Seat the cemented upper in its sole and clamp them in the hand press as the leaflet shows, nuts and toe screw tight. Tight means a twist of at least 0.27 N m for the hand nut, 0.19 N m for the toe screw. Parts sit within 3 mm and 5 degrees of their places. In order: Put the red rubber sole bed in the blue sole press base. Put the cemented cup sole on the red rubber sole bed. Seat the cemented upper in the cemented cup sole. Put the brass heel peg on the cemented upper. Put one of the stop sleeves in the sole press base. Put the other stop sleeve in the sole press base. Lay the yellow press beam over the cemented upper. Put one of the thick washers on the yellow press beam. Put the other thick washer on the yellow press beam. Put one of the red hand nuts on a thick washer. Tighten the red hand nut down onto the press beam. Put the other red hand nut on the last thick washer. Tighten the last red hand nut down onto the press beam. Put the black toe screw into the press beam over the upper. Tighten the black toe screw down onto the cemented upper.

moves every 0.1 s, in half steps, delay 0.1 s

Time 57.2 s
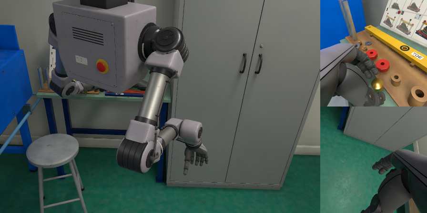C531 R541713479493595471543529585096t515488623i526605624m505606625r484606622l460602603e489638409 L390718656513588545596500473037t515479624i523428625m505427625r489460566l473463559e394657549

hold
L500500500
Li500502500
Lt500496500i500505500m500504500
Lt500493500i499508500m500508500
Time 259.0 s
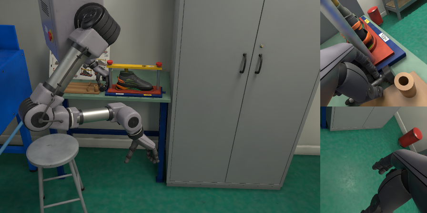C531 R487704479480595478580529552096t515488623i526605624m505606625r484606622l460602603e406629444 L414724680499599487400500508015t515468625i522438625m505439625r489460566l473462560e365627633

Lt500493500i500501500m500501500
Lt500495499
Lt501484494i499508497m500508496r500500499l500500499
Lt503472487i499517494m500516493r500500497l500500497
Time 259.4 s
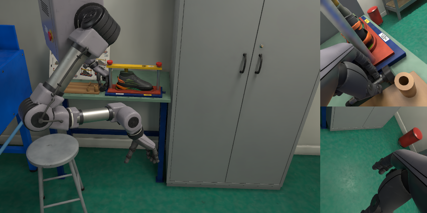C531 R487704479480595478580529552096t515488623i526605624m505606625r484606622l460602603e406629444 L414724680499599487400500508009t515464625i522440626m505440626r489460566l473462560e364627633

Lt505463479i498523490m500521489
Li498521491m500519490r500500497
L500500500r500500497l500500498
L500496500l500500498
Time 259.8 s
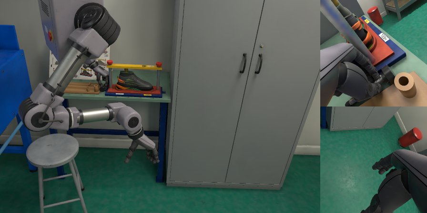C531 R487704479480595478580529552096t515488623i526605624m505606625r484606622l460602603e406629444 L414724680499599487400500508004t515462624i521442625m505443625r489460563l473462557e365627633

L499490502r500500497l500500498
L499480504t506465481r500499497l500500498
L498474509
L498470513r500499498l500499498
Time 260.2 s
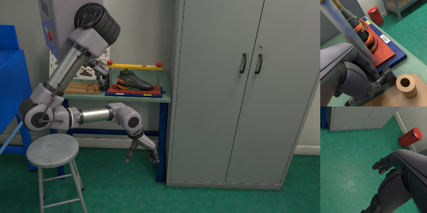C531 R487704479480595478580529552096t515488623i526605624m505606625r484606622l460602603e406629444 L414722680499599487400500508004t515461624i521442625m505442625r489460559l473462555e363625634

L497468518
L497470518r500499498l500499498
L499480512
hold
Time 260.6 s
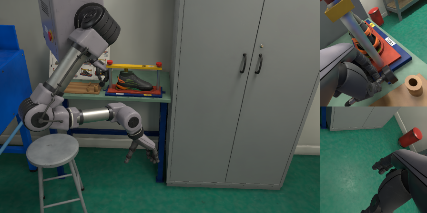C531 R487704479480595478580529552096t515488623i526605624m505606625r484606622l460602603e406629444 L414715684499599487400500508004t515461624i521442625m505443625r488458557l473461552e360621636

L500500500r500499499l500499499
hold
L498498503502502501500
L491492516506512505500
L483484530513526510500
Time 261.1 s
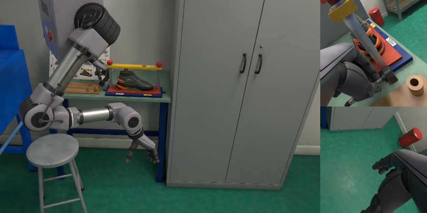C531 R487704479480595478580529552096t515488623i526605624m505606625r484606622l460602603e406629444 L414715684499599488400500508004t515461624i521442625m505443625r488457556l472460551e360620637

L479478534516534515500
L477480533518536516500
L476484529516534515500i498522490l500499500
L475486526516534515500
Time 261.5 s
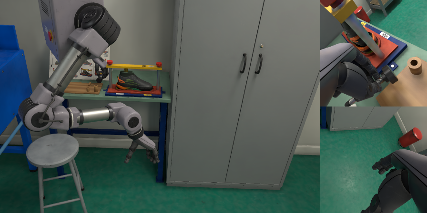C531 R487704479480595478580529552096t515488623i526605624m505606625r484606622l460602603e406629444 L409711691489599500405489528004t515461624i521442625m505443625r488457555l472460551e362618639

L475484524515534516500
L477486520515534516500
L477488520515534516500
L477490518515534516500
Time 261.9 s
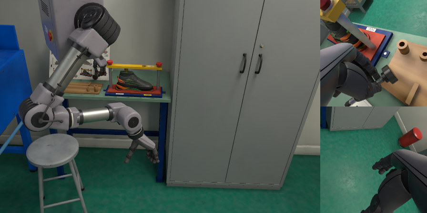C531 R487704479480595478580529552096t515488623i526605624m505606625r484606622l460602603e406629444 L404708696480597514416475548004t515461624i521442625m505443625r488457555l472459551e363617641

L478490516514536518500
L478490513514536518500
L480492510512534517500
L478494509512534517500
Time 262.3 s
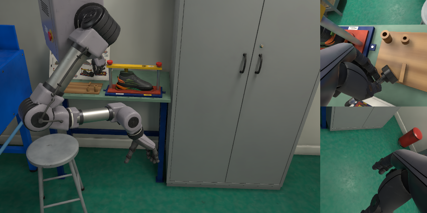C531 R487704479480595478580529552096t515488623i526605624m505606625r484606622l460602603e406629444 L399706700474592530434461564004t515461624i521442625m505443625r488457555l472459551e362617641

L478496509511536518500
L480496510513536520500
L482494507514536518500
L484494505512534517500
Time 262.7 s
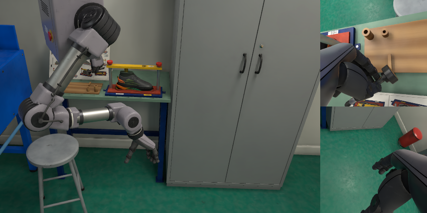C531 R487704479480595478580529552096t515488623i526605624m505606625r484606622l460602603e406629444 L394705703472585544458448574004t515461624i521442625m505443625r488457555l472459551e361618639

L482494504514534518500
L486494502514532518500
L487494500513532520500
L488494499513534520500
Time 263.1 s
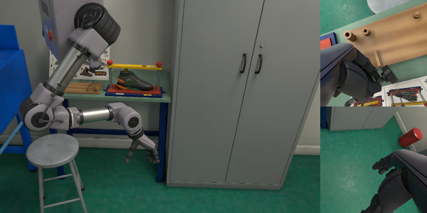C531 R487704479480595478580529552096t515488623i526605624m505606625r484606622l460602603e406629444 L391703704475577559483437576004t515461624i521442625m505443625r488457555l472459551e359619637

L490496497514534521500
L488496499516534519500
L490494497516532519500
L490490497516532519500
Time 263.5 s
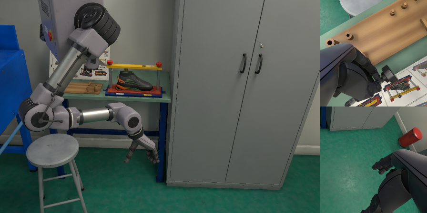C531 R487704479480595478580529552096t515488623i526605624m505606625r484606622l460602603e406629444 L389702704479569570507430571004t515461624i521442625m505443625r488457555l472459551e356621632

L491488496517530520500
L492488494517530520500
L493486492519530522500
L492484491520528523500
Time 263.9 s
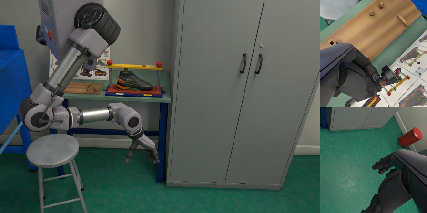C531 R487704479480595478580529552096t515488623i526605624m505606625r484606622l460602603e406629444 L388699704488557582535425557004t515461624i521442625m505443625r488457555l472459551e353624627

L494482491522528521500
L494482488522528521500
L496480489522528521500
L497480488523526522500
